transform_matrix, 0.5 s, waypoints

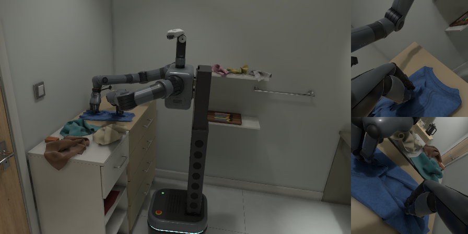R 639 -41 982, 10 -20 -97, -4 98 -21, 0, tips 16 41 125, 24 53 125, 6 52 126, -13 47 121. L 455 -18 988, 1 -21 -98, -2 98 -21, 0, tips 15 -38 124, 24 -51 125, 6 -52 125, -13 -47 121. Base. Camera -65 1776 1735, 7 -92 -38, -99 -9 5
right matrix: -0.994 -0.036 0.099 0.639 -0.056 0.978 -0.202 -0.041 -0.090 -0.207 -0.974 0.982; gripper: 0.000; thumb: 0.016 0.041 0.125; index: 0.024 0.053 0.125; middle: 0.006 0.052 0.126; ring: -0.013 0.047 0.121
left matrix: -1.000 -0.021 0.009 0.455 -0.023 0.978 -0.208 -0.018 -0.005 -0.208 -0.978 0.988; gripper: 0.000; thumb: 0.015 -0.038 0.124; index: 0.024 -0.051 0.125; middle: 0.006 -0.052 0.125; ring: -0.013 -0.047 0.121
base: 0.000 0.000 0.000

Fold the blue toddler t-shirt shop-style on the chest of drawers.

right matrix: -0.995 -0.028 0.095 0.639 -0.041 0.990 -0.137 -0.041 -0.090 -0.140 -0.986 0.984; gripper: 0.013; thumb: 0.017 0.027 0.124; index: 0.026 0.070 0.126; middle: 0.006 0.069 0.125; ring: -0.015 0.069 0.122
left matrix: -1.000 -0.023 0.003 0.453 -0.023 0.989 -0.148 -0.018 0.000 -0.148 -0.989 0.988; gripper: 0.013; thumb: 0.017 -0.027 0.123; index: 0.026 -0.067 0.125; middle: 0.006 -0.068 0.125; ring: -0.015 -0.069 0.122
